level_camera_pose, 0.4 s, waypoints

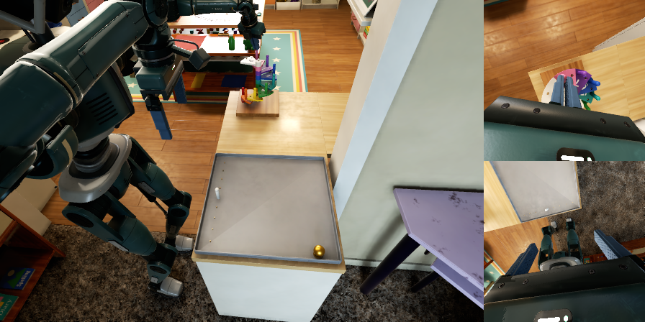R -157 332 444, 0 100 0, -10 0 -100, 110. L 42 529 1200, 21 93 30, 82 0 -58, 5. Base. Camera 801, -3 74 68, 100 4 0
R461583361500600500490500400110 L511632550521593530582500442005 B500500500

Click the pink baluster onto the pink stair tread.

L511633550521593530582500442000
